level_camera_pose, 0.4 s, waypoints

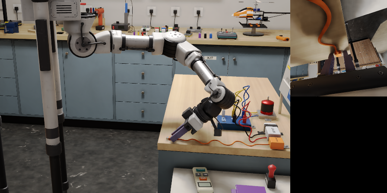R 108 566 1252, -69 71 16, -22 1 -97, 26. Camera 582, 0 32 95, 100 -1 0
R527642563431571516478501403026

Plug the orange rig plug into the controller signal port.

R527642563431571516478501403000
